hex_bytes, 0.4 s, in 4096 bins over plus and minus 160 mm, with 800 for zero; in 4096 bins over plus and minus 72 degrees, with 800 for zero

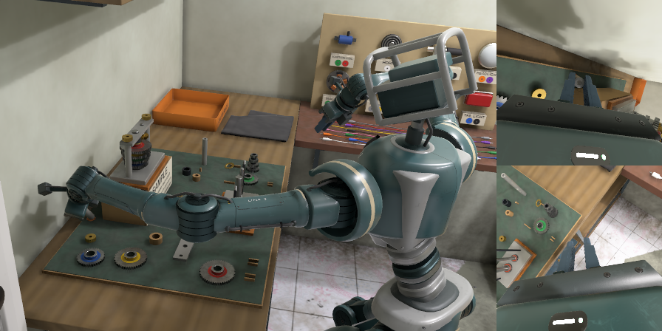R 281 605 1453, -36 83 43, 77 -1 64, 18. L -395 731 1110, -31 71 63, 14 -62 77, 17. Base. Camera 825, 4 46 89, 100 -8 0

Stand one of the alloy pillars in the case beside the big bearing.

800800800800800800D5E843726762800800800FEF800800800
